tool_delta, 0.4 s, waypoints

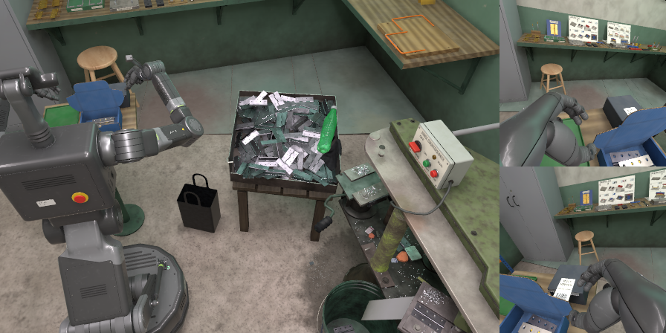R -573 1027 1423, -70 71 -11, -15 1 99, 39, tips 15 19 124, 24 74 125, 6 74 125, -10 40 66, -21 39 60. L -871 1028 1361, 68 71 18, 25 0 -97, 39, tips 15 -20 124, 23 -74 125, 6 -74 125, -10 -40 67, -21 -39 60. Base. Camera 2017, -2 74 67, 100 2 0

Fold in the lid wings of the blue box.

R499499544500500500482t501514498i499492499m500492499r500500498l500500498 L501500546500500500490t500495500i500503500m500504500r500500499l500501499 B500500500
